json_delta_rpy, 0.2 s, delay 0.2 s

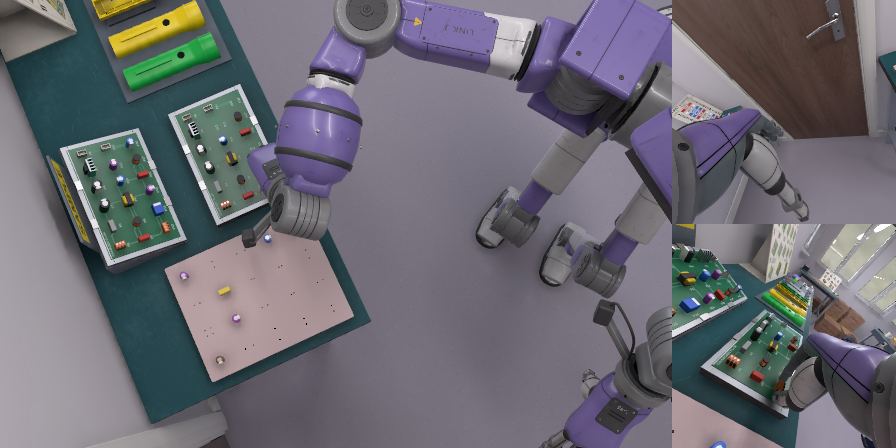R 406 -532 818, -2 -4 -100, -56 -83 4, 7, tips 15 31 125, 16 61 126, 7 44 65, -10 42 58. L 502 19 1020, 0 0 -100, -100 0 0, 96, tips 15 12 123, 21 -106 124, 4 -106 125, -13 -107 122. Base. Camera 639 -280 2048, -18 -9 -98, -53 85 2

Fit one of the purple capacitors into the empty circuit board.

{"right": {"position": {"x": 1.1, "y": 0.7, "z": 11.0}, "rotation": {"roll": 0.0, "pitch": 0.0, "yaw": 0.3}, "grip": 0.12, "index": {"index_x": -0.1, "index_y": 1.2, "index_z": 0.0}, "middle": {"middle_x": 0.1, "middle_y": -1.5, "middle_z": 3.7}, "ring": {"ring_x": 0.0, "ring_y": -0.2, "ring_z": 3.9}}}
